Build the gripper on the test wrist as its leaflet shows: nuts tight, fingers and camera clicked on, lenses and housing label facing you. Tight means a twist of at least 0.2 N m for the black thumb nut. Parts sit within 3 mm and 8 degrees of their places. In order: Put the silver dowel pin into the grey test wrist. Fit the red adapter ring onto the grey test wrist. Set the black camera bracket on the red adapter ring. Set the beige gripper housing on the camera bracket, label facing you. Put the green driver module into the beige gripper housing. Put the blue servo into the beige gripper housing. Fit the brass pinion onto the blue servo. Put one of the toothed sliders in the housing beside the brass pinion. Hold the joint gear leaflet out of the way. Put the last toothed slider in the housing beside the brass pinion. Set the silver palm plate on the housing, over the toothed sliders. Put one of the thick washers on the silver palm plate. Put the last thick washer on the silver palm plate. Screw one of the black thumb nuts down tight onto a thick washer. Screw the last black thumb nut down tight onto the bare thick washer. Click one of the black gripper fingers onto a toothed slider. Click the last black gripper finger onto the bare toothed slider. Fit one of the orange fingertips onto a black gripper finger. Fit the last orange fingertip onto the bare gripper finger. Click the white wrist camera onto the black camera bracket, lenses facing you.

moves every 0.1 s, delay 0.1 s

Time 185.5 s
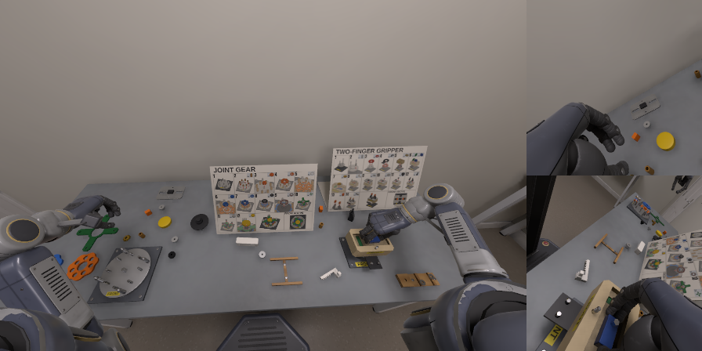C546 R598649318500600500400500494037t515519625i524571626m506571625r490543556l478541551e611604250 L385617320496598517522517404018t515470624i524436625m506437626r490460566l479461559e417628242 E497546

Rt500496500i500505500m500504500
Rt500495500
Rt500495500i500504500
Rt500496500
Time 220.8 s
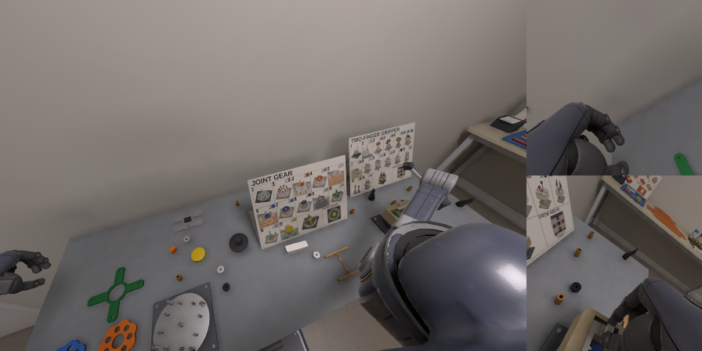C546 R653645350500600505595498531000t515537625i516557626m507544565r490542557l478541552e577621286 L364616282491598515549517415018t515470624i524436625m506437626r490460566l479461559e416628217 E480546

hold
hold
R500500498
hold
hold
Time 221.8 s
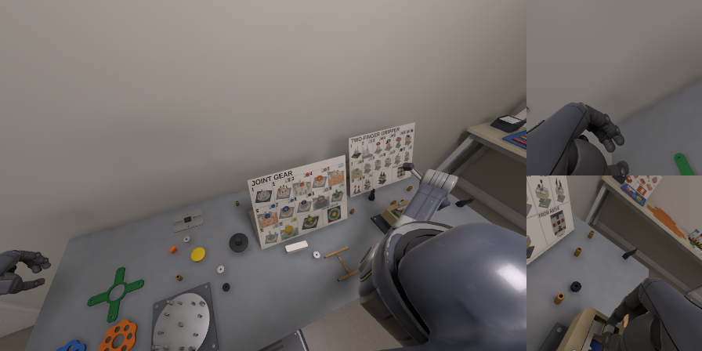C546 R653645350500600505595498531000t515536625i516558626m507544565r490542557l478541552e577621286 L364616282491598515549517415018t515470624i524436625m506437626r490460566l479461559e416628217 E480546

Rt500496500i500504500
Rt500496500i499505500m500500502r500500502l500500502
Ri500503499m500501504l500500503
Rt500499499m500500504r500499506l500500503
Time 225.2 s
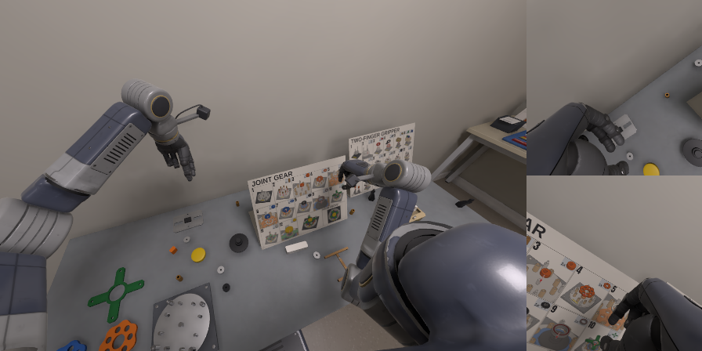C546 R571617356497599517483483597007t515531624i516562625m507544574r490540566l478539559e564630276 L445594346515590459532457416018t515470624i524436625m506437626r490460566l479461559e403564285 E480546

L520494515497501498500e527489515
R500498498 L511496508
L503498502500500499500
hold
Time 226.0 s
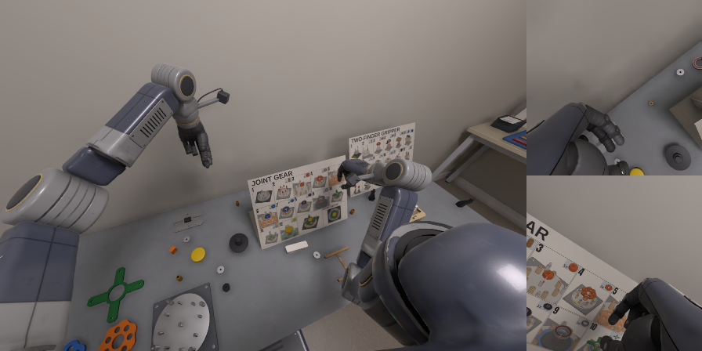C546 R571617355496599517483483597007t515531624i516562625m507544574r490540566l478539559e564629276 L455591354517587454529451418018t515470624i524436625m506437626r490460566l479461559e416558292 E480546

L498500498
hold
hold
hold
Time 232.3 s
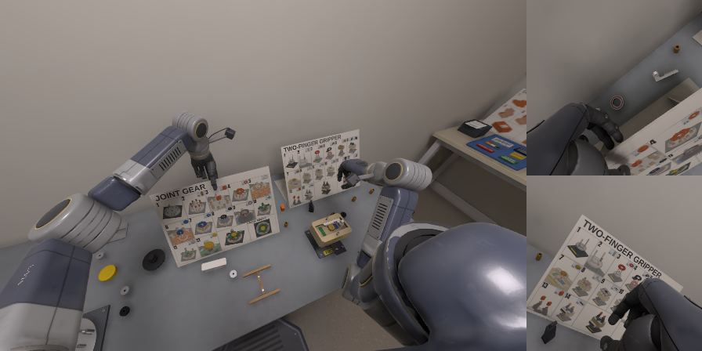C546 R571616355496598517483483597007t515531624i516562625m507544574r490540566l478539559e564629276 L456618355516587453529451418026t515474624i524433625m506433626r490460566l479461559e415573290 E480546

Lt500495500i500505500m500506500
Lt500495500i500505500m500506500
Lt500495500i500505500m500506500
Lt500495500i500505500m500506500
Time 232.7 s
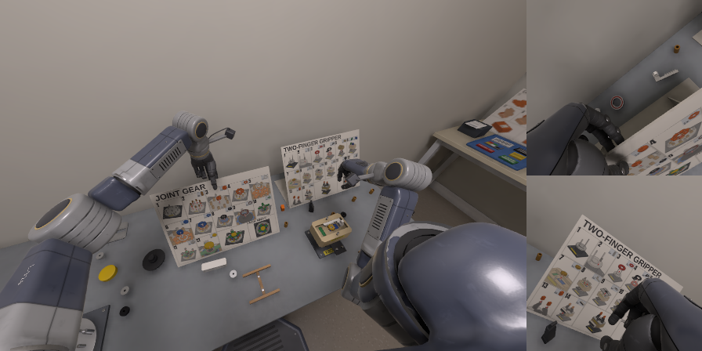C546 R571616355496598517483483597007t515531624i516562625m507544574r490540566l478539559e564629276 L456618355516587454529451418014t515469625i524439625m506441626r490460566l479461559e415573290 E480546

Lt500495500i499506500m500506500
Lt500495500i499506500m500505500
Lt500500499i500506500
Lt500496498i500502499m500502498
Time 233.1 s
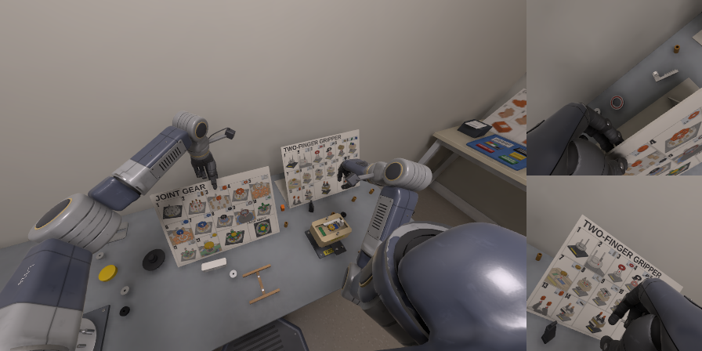C546 R571616355496598517483483597007t515531624i516562625m507544574r490540566l478539559e564629276 L456618355516587453529451418003t515465625i524445626m506448626r490460566l479461559e415573290 E480546

Lt501486495i499505497m500506496r500500498l500500499
Lt502475490i497508495m499510493r500500497l501500497
Lt503473489i497511495m499512493
Lm499513493r500500497l501499497
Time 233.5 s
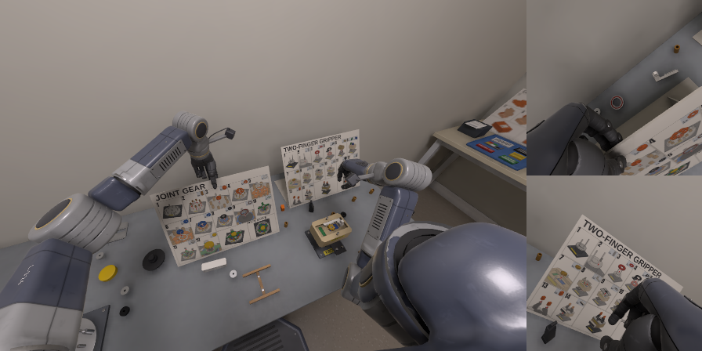C546 R571616355496598517483483597007t515531624i516562625m507544574r490540566l478539559e564629276 L456618355516587453529451418000t515462624i523449624m506449625r490460564l479461558e415573290 E480546

Lr500500497l501499497
hold
Lm501513492r500500497l500500498
L499499497501500500500
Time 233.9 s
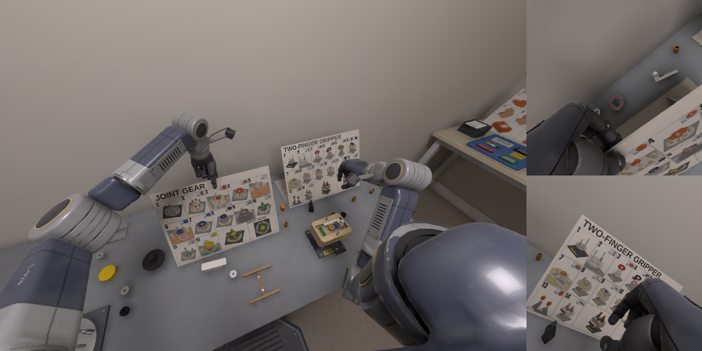C546 R571616355496598517483483597007t515531624i516562625m507544574r490540566l478539559e564629276 L456618355516587454529451418000t514461624i523449624m503449625r490460561l479460555e415573290 E480546

L501497493503500501500r500499497l500500498
L504494488505500502500
L505491484506500502500
L505490482506500502500r500499498l500499499
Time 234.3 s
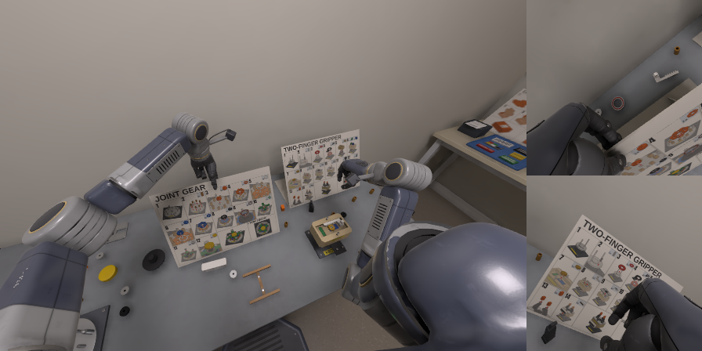C546 R571617355496599517483483597007t515531624i516562625m507544574r490540566l478539559e564629276 L457617353515589457530455416000t516461624i523449625m508449625r490459558l479460552e412574288 E480546

L505491482506500502500
L506492483506500502500
L505493483506500502500r499498499l500499499
L505493482507500502500
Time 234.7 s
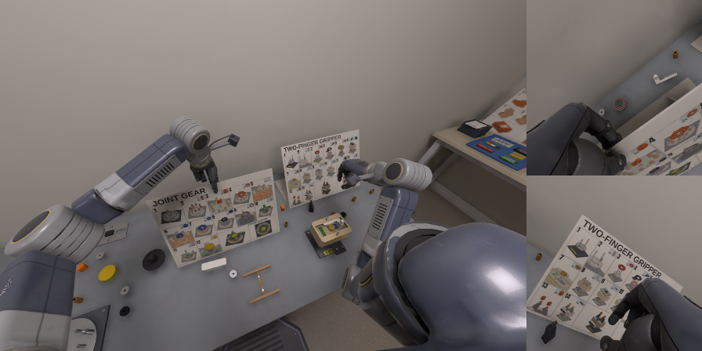C546 R571616355496598517483483597007t515531624i516562625m507544574r490540566l478539559e564629276 L459614346512593467531464412000t516461624i523449625m508449625r490458556l478459551e407575285 E480546

L506493482507500503500e492499495
L506492483506500502500e495498497
L504486486504500501500e497495499
L502478491503500501500e499490502
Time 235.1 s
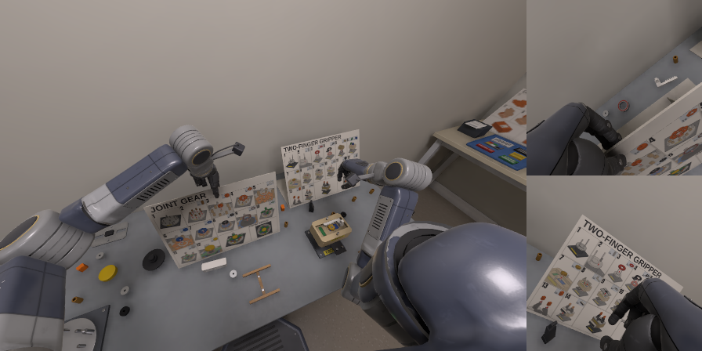C546 R571616355496598517483483597007t515531624i516562625m507544574r490540566l478539559e564629276 L462611339509597477532475409000t516461624i523449625m508449625r489457556l478458551e403576283 E480546

L500472495e500484504
L500470498
L498468498e501481504
L494469496e495471500
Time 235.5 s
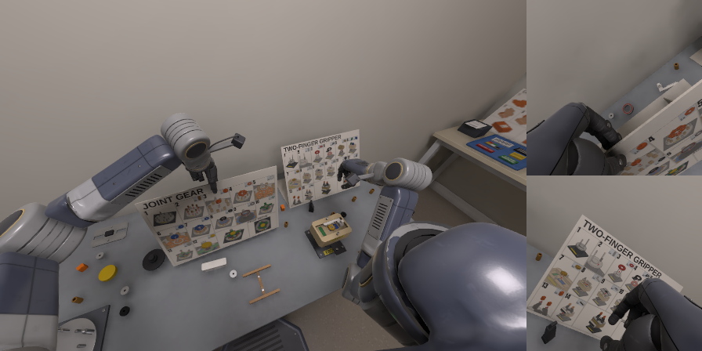C546 R571616355496598517483483597007t515531624i516562625m507544574r490540566l478539559e564629276 L462600337508598479532478408000t516461624i523448625m508449625r489457556l478458551e403570284 E480546

L484473493e484465491
L474479489e478476484
L466488486e475491477
L460495485
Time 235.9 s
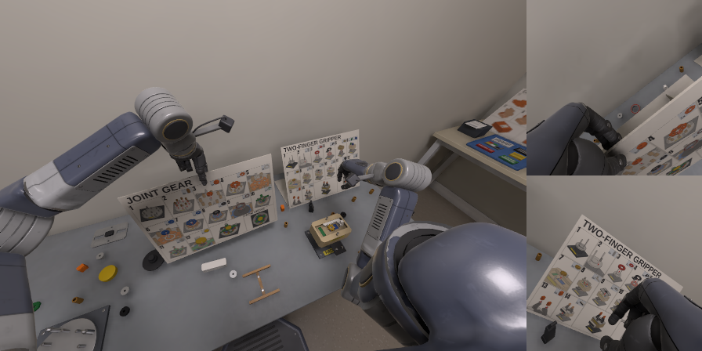C546 R571617355496598517483483597007t515531624i516562625m507544574r490540566l478539559e563629276 L456590335508598479532478408000t516461624i523448625m508449625r489457556l478458551e397559280 E480546

L459498484
L460499484
L461499484e478507470
L461499484e480505469
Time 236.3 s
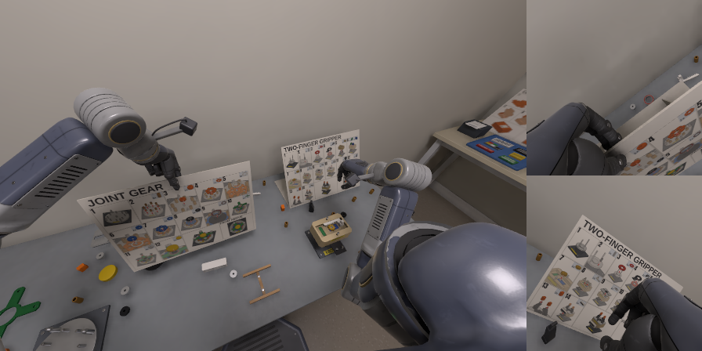C546 R571616355496599517483483597007t515531624i516562625m507544574r490540566l478539559e564629276 L438588328508598479532478408000t516461624i523448625m508449625r489457556l478458551e386561268 E480546

L461498484e483506470
L463498485e485505470
L471499488
L481499492
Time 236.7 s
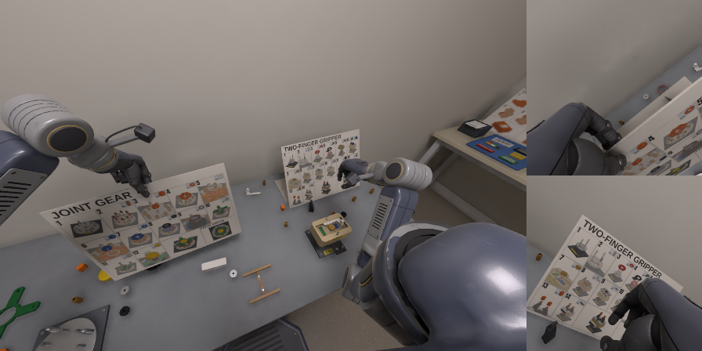C546 R571616356496598517483483597007t515531624i516562625m507544574r490540566l478539559e564629276 L421588322508597479532478408000t516461624i523448625m508449625r489457556l478458551e378563254 E480546

L491499496
hold
hold
hold
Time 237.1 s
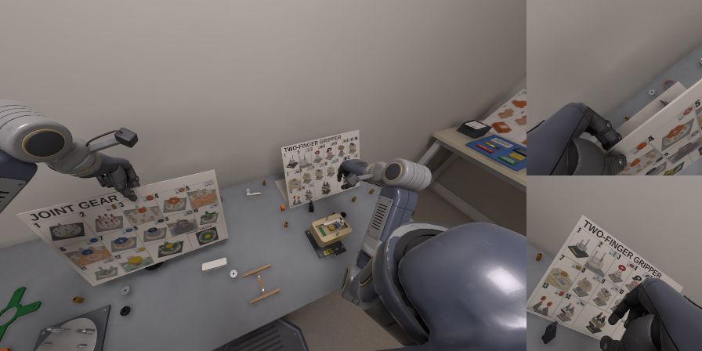C546 R571617356497598517483483597007t515531624i516562625m507544574r490540566l478539559e564629276 L416589320508597479532478408000t516461624i523448625m508449625r489457556l478458551e376565250 E480546

hold
hold
Lt502476489i498510495m497514492
L501498499
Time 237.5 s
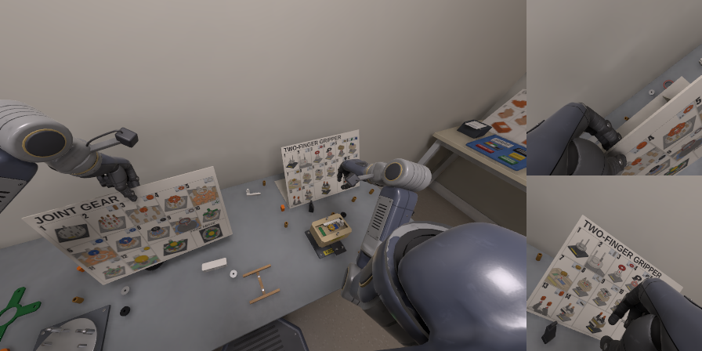C546 R571617356496598517483483597007t515531624i516562625m507544574r490540566l478539559e564629276 L416589320508597479532478408000t516461624i523448625m508449625r489457556l478458551e376565250 E480546

hold
Lm499512493
L501499498m500511494
hold
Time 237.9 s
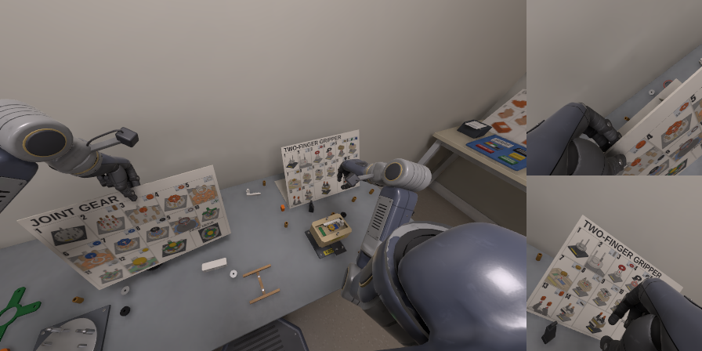C546 R571617356497598517483483597007t515531624i516562625m507544574r490540566l478539559e564629276 L416588320508597479532478408000t516461624i523448625m506450625r489457556l478458551e376565250 E480546

R496502501t500497500i499503500 Lt501476489m496514491
R488505504
R476510509499501500500
R465515514498501500500
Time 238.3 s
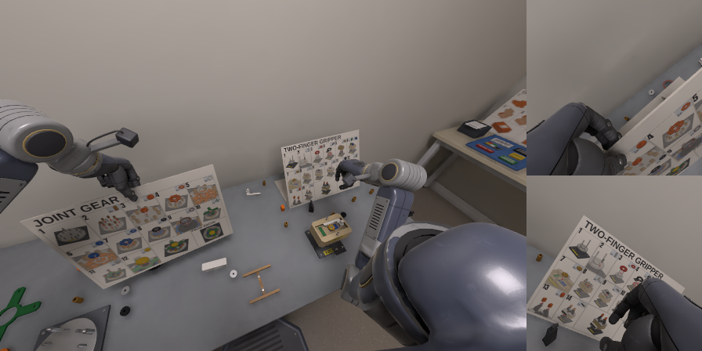C546 R569618357496599517483483597010t515529624i515564625m507544574r490540566l478539559e563630276 L416589320508597479532478408000t516461624i524448625m508450625r489457556l478458551e376565250 E480546

R459519516498501499500 Lm497513492
R456520517498501499500
R456519517498501500500
R456519518498501500500
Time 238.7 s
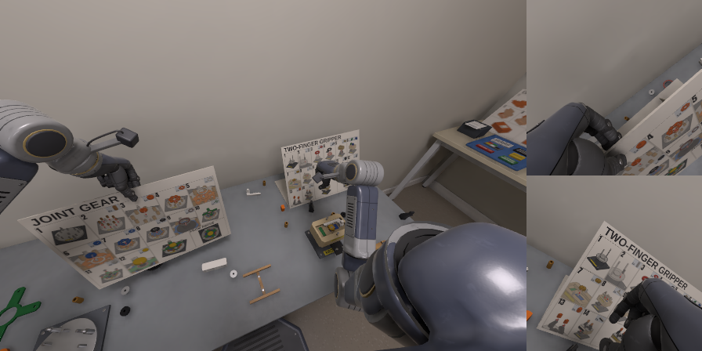C546 R552626364498599513484487598011t515528624i515565625m507544574r490540566l478539559e558631276 L416589320508597479532478408000t516461624i524448625m508450625r489457556l478458551e376565250 E480546

R456520518498501499500
R456520518498501499500
R456519518498501500500
R456519517
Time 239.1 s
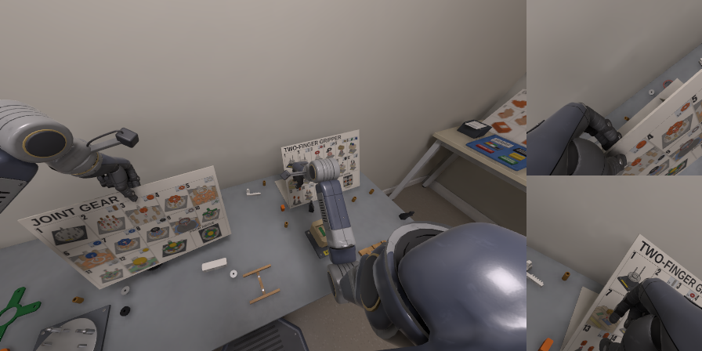C546 R532635372499600509486491599011t515528624i515565625m507544574r490540566l478539559e556630280 L416589320508597479532478408000t516461624i524448625m508450625r489457556l478458551e376565250 E480546

R456520517499501500500
R456520518498501500500
R456519518498501500500e490489529
R456519518498501500500e487487529
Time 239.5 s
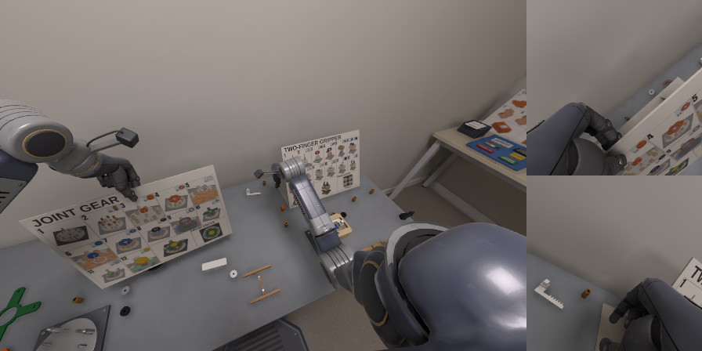C546 R512644381499600506487494599011t515528624i515565625m507544574r490540566l478539559e552627290 L416589320508597479532478408000t516461624i524448625m508450625r489457556l478458551e376565250 E480546

R456519518498501500500e482485528
R456519518498501500500
R459520517
R464522515499501500500
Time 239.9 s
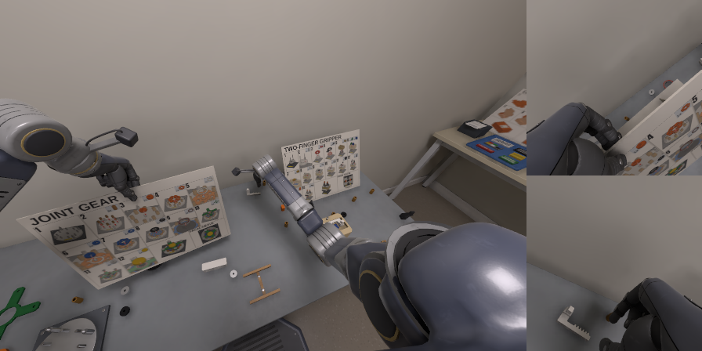C546 R492653389500600502488498599011t515528624i515565625m507544574r490540566l478539559e544620302 L416588320508597479532478408000t516461624i524448625m508450625r489457556l478458551e376564250 E480546

R475522510
R488519505
R497514501500500501500
hold
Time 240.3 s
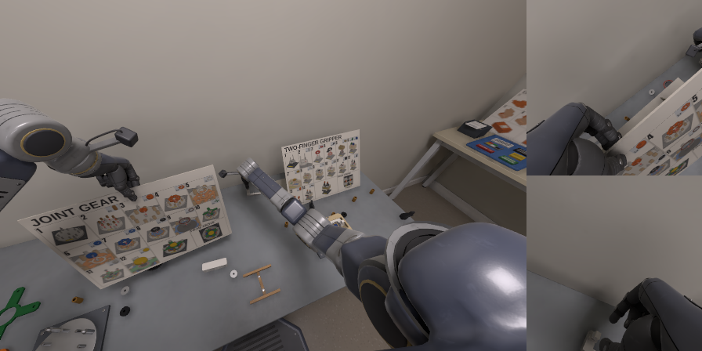C546 R480663394501600500489500599011t515528624i515565625m507544574r490540566l478539559e536614308 L416588320508597479532478408000t516461624i524448625m508450625r489457556l478458551e377564250 E480546

hold
hold
hold
hold
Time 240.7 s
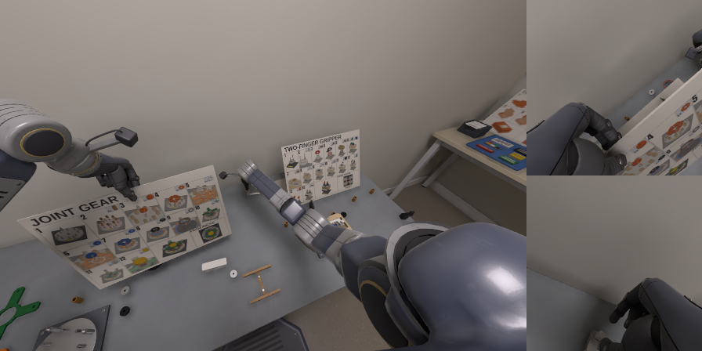C546 R480664394500600500489500599011t515528624i515565625m507544574r490540566l478539559e535615308 L416588320508597479532478408000t516461624i524448625m508450625r489457556l478458551e376564250 E480546

hold
R502499499
R503499499
hold
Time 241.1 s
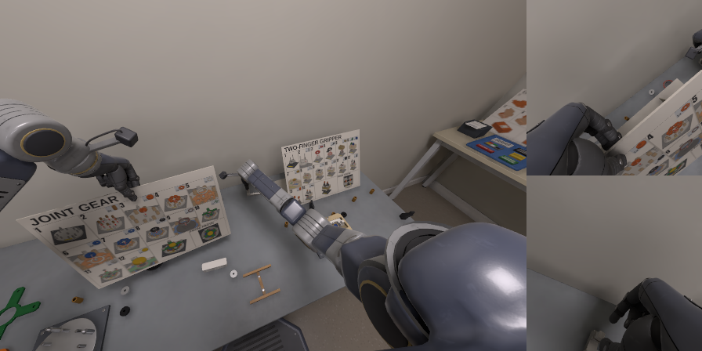C546 R480664394500600500489500599011t515528624i515565625m507544574r490540566l478539559e536615308 L416588320508597479532478408000t516461624i524448625m508450625r489457556l478458551e376564250 E480546

hold
hold
R501505500
R502511499
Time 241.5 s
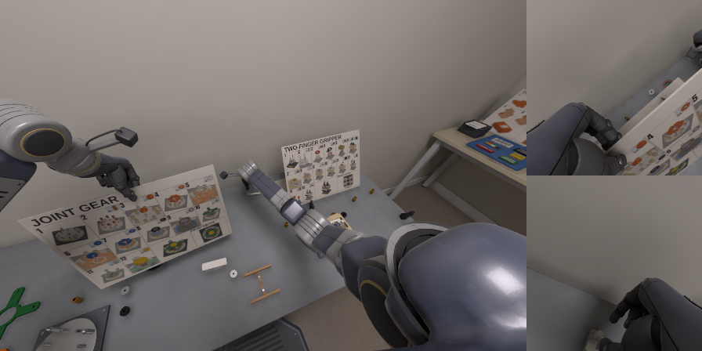C546 R480664394500600500489500599011t515528624i515565625m507544574r490540566l478539559e536615308 L416588320508597479532478408000t516461624i524448625m508450625r489457556l478458551e376564250 E480546

R502513499
R501512499 Lt500477489
R501510499
R501508499
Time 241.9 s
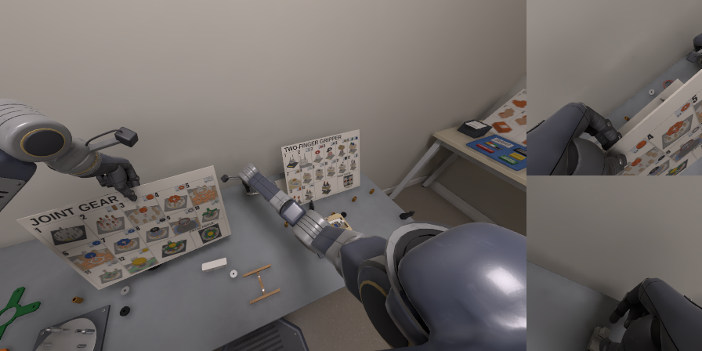C546 R481670394500600500489500599011t515528624i515565625m507544574r490540566l478539559e535615307 L416588320508597479532478408000t516461624i524448625m508450625r489457556l478458551e376564250 E480546

hold
hold
hold
Rt500504500i500496500
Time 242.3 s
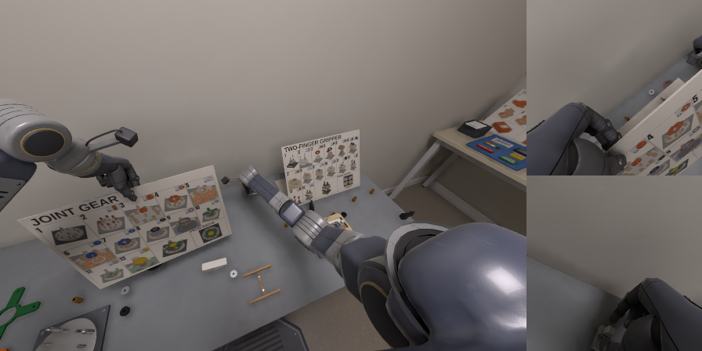C546 R481672394500600500489500599011t515528624i515565625m507544574r490540566l478539559e535615307 L416588320508597479532478408000t516461623i524448624m508450625r489457556l478458551e376564250 E480546

hold
Rt500504500i500496500
Rt500503500i501496500
Rt500503500i501496500
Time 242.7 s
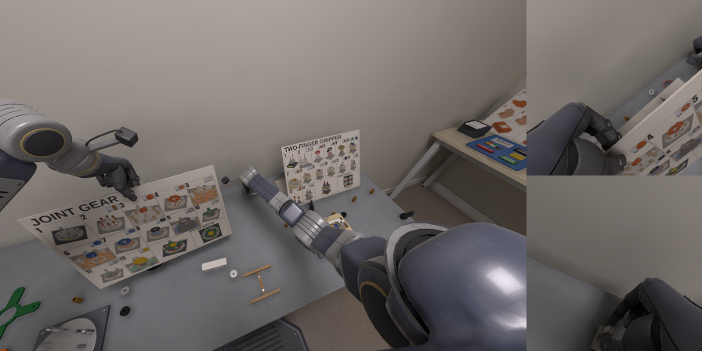C546 R481672394500600500489500599006t515532624i515561625m507544574r490540566l478539559e535615307 L416588320508597479532478408000t516461623i524448624m508450625r489457556l478458551e376564250 E480546

Rt500503500i501496500
Rt500503500i500496500
Rt500504500i500496500
Rt500499500i500499500
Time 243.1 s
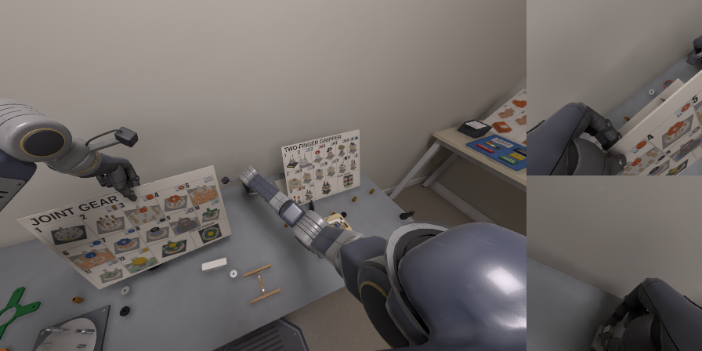C546 R481672394500600500489500599001t515535624i516557626m507544574r490540566l478539559e535615307 L416588320508597479532478408000t516461623i524448624m508450625r489457556l478458551e376564250 E480546

Rt501504499i501495498m500499499r500500499l501500499
Rt500506498i501493497m500500497r500500497l501500497
Ri501494498
Rt501508498i501494498m500500497r500500497
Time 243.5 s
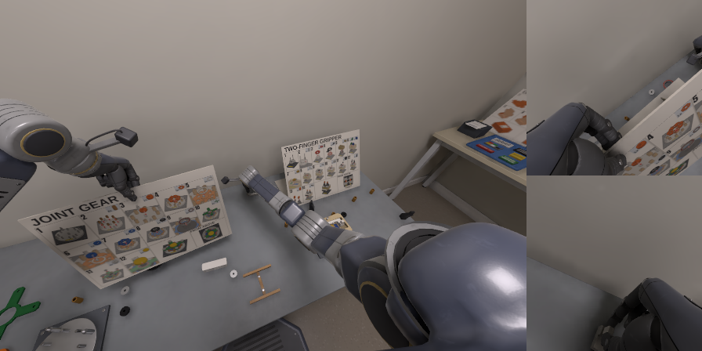C546 R481672394500600500489500599000t515535624i516555625m507544573r490540565l479539558e535615307 L416588320508597479532478408000t516461623i524448624m508450625r489457556l478458551e376564250 E480546

Rm500500497r500500497l500500498
Rt501507498m500500497l500500498
Rm500500497r500500497l500500498
Rm500500497l501501498
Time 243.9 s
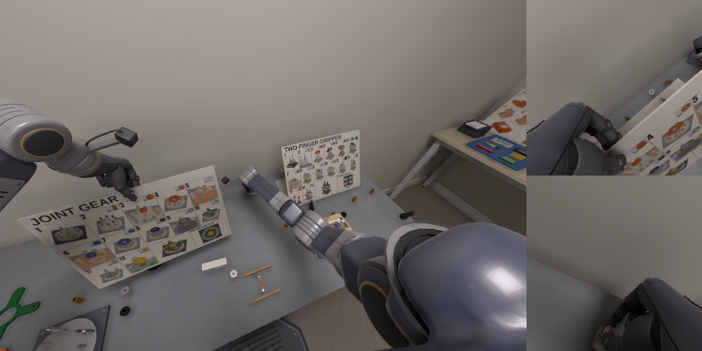C546 R481672394500600500489500599000t515536624i516555625m507544569r490540561l479540555e535615307 L416588320508597479532478408000t516461623i524448624m508450625r489457556l478458551e376564250 E480546

R501496499
R501489499m500500497r500501498l500501498
R503479497
R506468495
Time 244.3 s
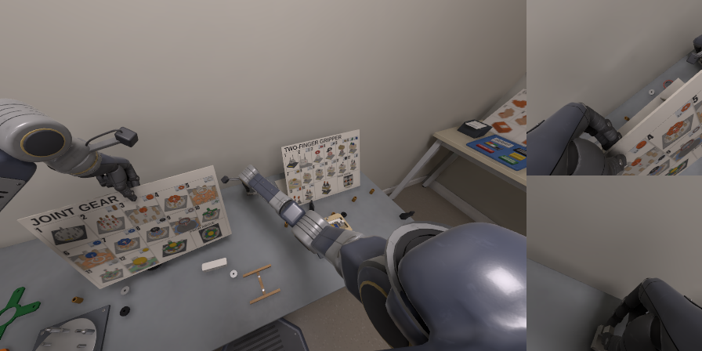C546 R481670394500600500489500599000t515536624i516555625m507544566r490540559l479541553e535615307 L416588320508597479532478408000t516461623i524448624m508450625r489457556l478458551e376564250 E480546

R514463490r500502499
R525464482e521509490
R534472475500500500500
R540482471
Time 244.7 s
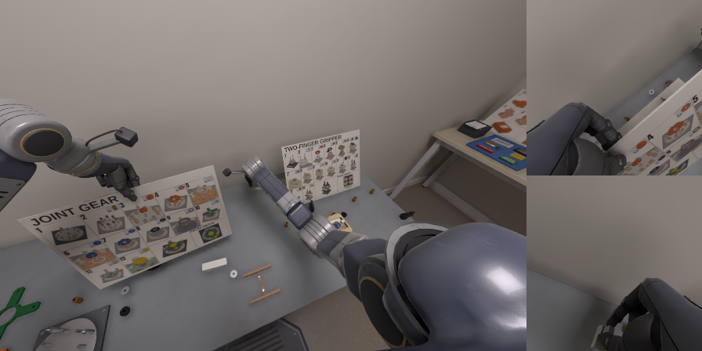C546 R487656390500600501489499599000t515536624i516555625m507544564r490542557l478541552e542618304 L416588320508597479532478408000t516461623i524448624m508450625r489457556l478458551e377564250 E480546

R544489469500499500500
R545491470501499500500
R546490473
R548490476
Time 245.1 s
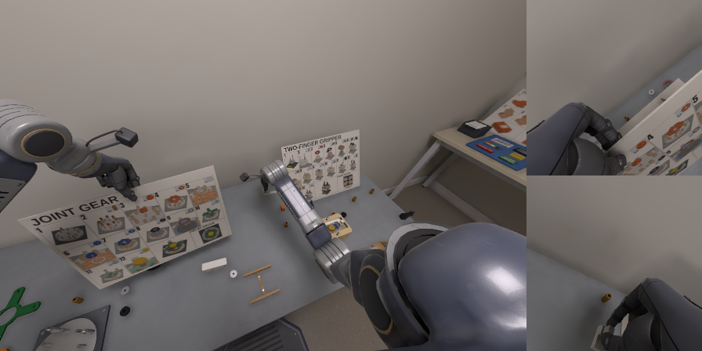C546 R505649377499600502489498599000t515536624i516555625m507544564r490542557l478541552e550627289 L416588320508597479532478408000t516461623i524448624m508450625r489457556l478458551e376565250 E480546

R550489481500500500500
R551488486501499500500
R550488490
R548488494501500500500
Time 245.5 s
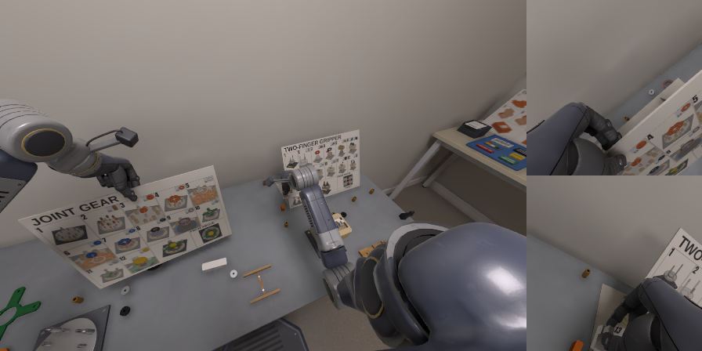C546 R526644369499600504488496599000t515536624i516555625m507544564r490542557l478541552e553631277 L416588320508597479532478408000t516461623i524448624m508450625r489457556l478458551e376565250 E480546

R541490497501500500500
R529492499
R517494500
R507498499
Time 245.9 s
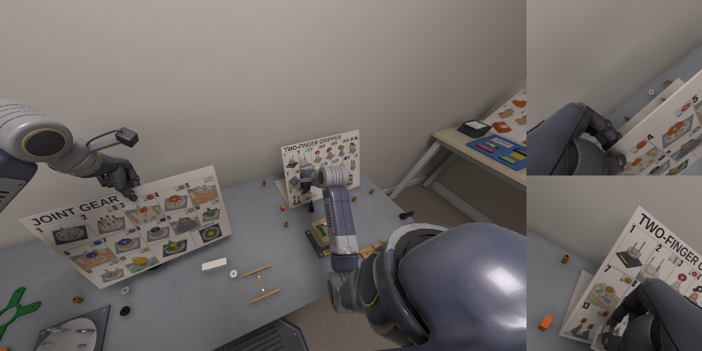C546 R543640368499600505488495599000t515536624i516555625m507544564r490542557l478541552e555632274 L416588320508597479532478408000t516461623i524448624m508450625r489457556l478458551e376565250 E480546

hold
hold
hold
hold
R501499499 L510498503
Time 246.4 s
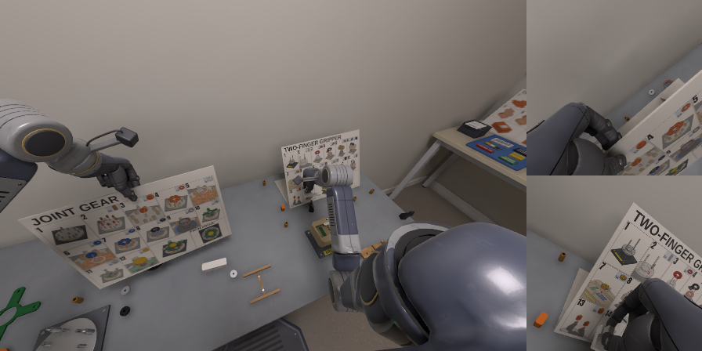C546 R545640368499600505488495599000t515536624i516555625m507544564r490542557l478541552e555632275 L416588320508597479532478408000t516461623i524448624m508450625r489457556l478458551e376565250 E480546

L520498506500501500500
L528499509500502500500
L534499512500503500500e513493527
Re503500501 L537499512500503500500t500477490e515491528
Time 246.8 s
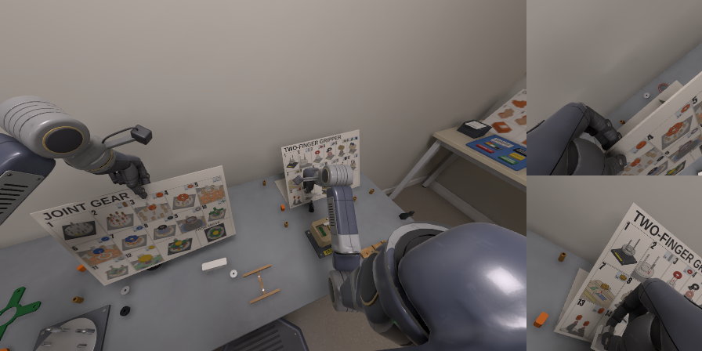C546 R545639368499600505488495599000t515536624i516555625m507544564r490542557l478541552e555632275 L423588323507597479531477408000t516461623i524448624m508450625r489457556l478458551e379564256 E480546

L537498512500503500500e517492528
L536498512501503500500
L535499511501503500500
L535499511500503500500
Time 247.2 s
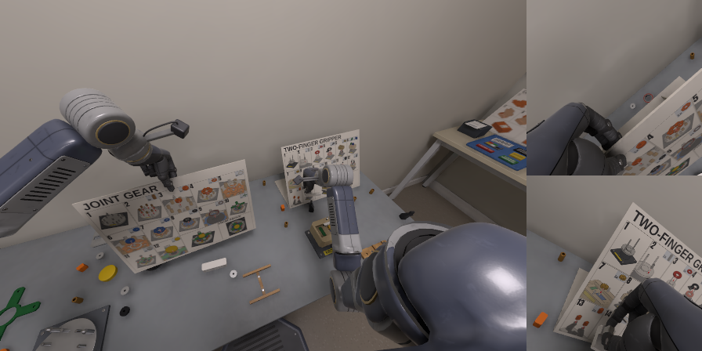C546 R545639367499600505488495599000t515536624i516555625m507544564r490542557l478541552e556631275 L439588329506597478526478406000t516461624i524448624m508450625r489457556l478458551e386560268 E480546

L535499512500503500500
L535500512500503500500e521494521
L532503510500503500500
L523511506
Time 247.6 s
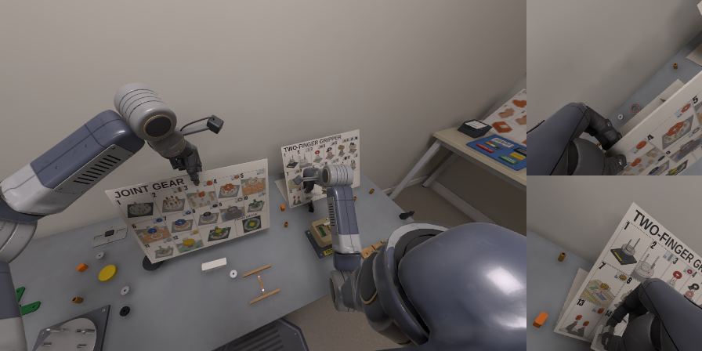C546 R545640367499600505488495599000t515536624i516555625m507544564r490542557l478541552e556631274 L455589334505597478522477405000t516461624i524448624m508450625r489457556l478458551e396558279 E480546

L515518504501501499500
L507519501
L501516499
L499509498
